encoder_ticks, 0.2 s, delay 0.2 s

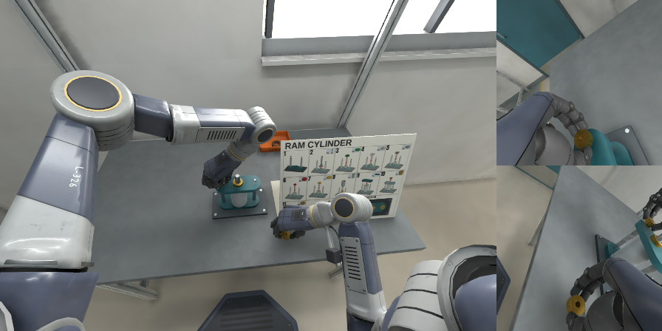R joints -40 -9 47 121 44 -101 -64, 315 -144 52, 0 0 -100, 33 94 0, 20, tips 15 29 124, 24 64 125, 6 64 125, -10 43 56, -22 42 51. L joints -6 101 -118 68 104 -105 168, 464 51 154, 0 0 -100, 19 -98 0, 20, tips 15 -30 123, 24 -65 125, 6 -65 124, -10 -40 63, -21 -39 56. Torso joints 591. Base. Head -5 50. Camera 110 -8 648, 64 -5 -77, -9 -100 0
1598,1945,2588,3422,2544,904,1323,20,15,29,124,24,64,125,6,64,125,-10,43,56,-22,42,51,1985,3196,703,2820,3230,855,3956,20,15,-30,123,24,-65,125,6,-65,124,-10,-40,63,-21,-39,56,591,0,0,2048,1992,2616

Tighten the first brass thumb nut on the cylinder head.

1597,1946,2587,3422,2543,903,1324,5,15,45,119,23,56,123,6,56,123,-10,43,55,-21,42,51,2045,3262,691,3064,3029,1004,3699,5,17,-48,118,23,-58,123,6,-58,122,-10,-40,59,-21,-40,53,591,0,0,2048,1993,2616
